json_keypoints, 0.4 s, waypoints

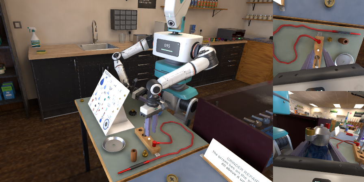R 301 75 101, -25 96 -14, 97 26 0, 85. L 577 284 95, 0 1 -100, 100 0 0, 36. Base. Camera 1171 797 687, -62 -66 -42, -74 67 3
{"right": {"points": [331.5, -39.8, 118.5, 250.3, 61.5, 101.4, 351.6, 88.5, 101.2]}, "left": {"points": [576.8, 283.2, 214.7, 604.7, 283.9, 94.6, 548.4, 284.0, 94.7]}, "base": [0.0, 0.0, 0.000]}

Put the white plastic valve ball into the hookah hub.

{"right": {"points": [332.2, -40.0, 115.6, 252.3, 61.2, 97.7, 349.6, 87.7, 97.5]}, "left": {"points": [573.1, 273.8, 167.7, 600.9, 273.9, 47.7, 544.6, 273.6, 47.8]}, "base": [-0.1, 0.0, 0.000]}
